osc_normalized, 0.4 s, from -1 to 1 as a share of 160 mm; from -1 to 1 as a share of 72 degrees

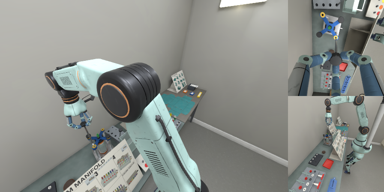R 507 95 408, 0 0 -100, -94 34 0, 23, tips 0 -20 146, 17 9 146, -17 9 146. Base. Camera 30 143 804, 57 -63 -53, -74 -67 0

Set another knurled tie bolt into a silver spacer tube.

[0.004, -0.002, -0.109, -0.005, -0.004, 0.000, 0.88, 0.000, 0.000, 0.000, 0.000, 0.000, 0.000, 0.000, 0.000, 0.000, 0.000, 0.000, 0.000]
